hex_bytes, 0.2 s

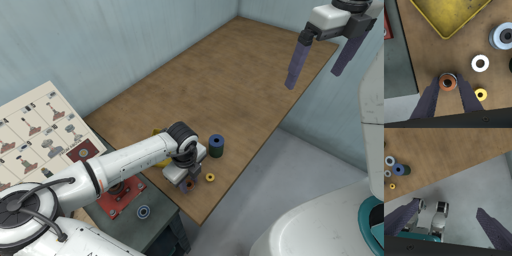R 290 342 428, 0 100 0, 95 0 31, 128. L -46 644 281, 0 100 0, 67 0 74, 39. Base. Camera 658, -4 78 63, 100 6 0

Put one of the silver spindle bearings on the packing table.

8008008008008008000008008008008008008008C1800800800
